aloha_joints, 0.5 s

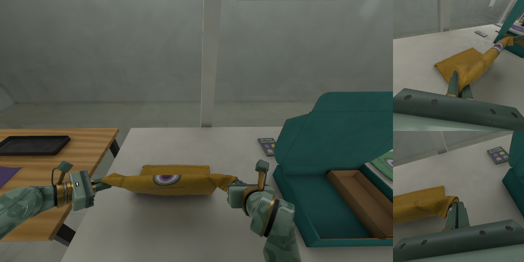R joints -1 -4 -23 139 127 105 159, 420 -139 147, 74 1 -67, 1 -100 0, 2. L joints -7 56 -2 112 113 -43 -46, 447 281 128, 58 -69 -43, -77 -64 -1, 4. Torso joints 343. Base. Head 0 39. Camera 150 0 591, 78 0 -63, 0 -100 0
[-0.122, 0.986, -0.042, 1.962, 1.980, -0.753, -0.807, 0.04, -0.016, -0.064, -0.401, 2.426, 2.209, 1.829, 2.769, 0.02, 0.343, 0.000, 0.000, 0.000, -0.001, 0.680]

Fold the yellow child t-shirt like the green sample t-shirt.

[-0.375, 0.947, 0.054, 1.999, 2.029, -0.812, -1.004, 0.01, -0.198, -0.029, -0.428, 2.460, 2.178, 1.887, 2.768, 0.01, 0.343, 0.000, 0.000, 0.000, 0.000, 0.680]
